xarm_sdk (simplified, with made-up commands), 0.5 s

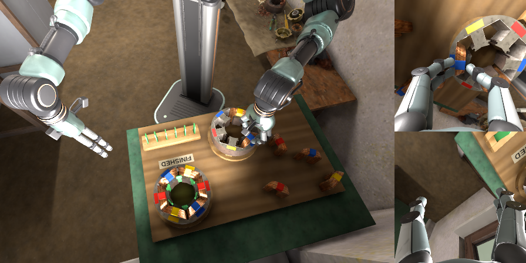R 626 -19 180, 0 0 -100, 0 100 0, 126, tips 0 -75 146, 12 74 147, -12 74 147. L 360 432 130, 2 2 -100, -35 -94 -2, 22, tips 0 20 146, 12 -19 147, -12 -19 147. Base. Camera 715 400 756, -41 -20 -89, -43 90 0
right.set_servo_cartesian([625.9, -19.1, 180.4, -179.9, -0.1, 180.0])
right.set_gripper_position(850)
right.move_thumb(0.0, -74.9, 145.6)
right.move_index(11.5, 73.6, 146.7)
right.move_middle(-11.5, 73.6, 146.7)
left.set_servo_cartesian([360.4, 431.9, 130.1, -178.7, -0.5, -20.5])
left.set_gripper_position(147)
left.move_thumb(0.0, 20.0, 145.7)
left.move_index(11.5, -18.8, 146.9)
left.move_middle(-11.5, -18.9, 146.8)
base.move(0.0, 0.0, 0.0)

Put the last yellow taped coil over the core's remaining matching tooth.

right.set_servo_cartesian([626.1, -19.1, 180.0, -179.9, -0.1, 180.0])
left.set_servo_cartesian([360.0, 431.8, 149.2, -178.8, -0.5, -20.5])
left.set_gripper_position(207)
left.move_thumb(0.0, 23.7, 145.7)
left.move_index(11.5, -23.8, 146.9)
left.move_middle(-11.5, -22.5, 146.8)
base.move(-0.1, -0.2, 0.0)
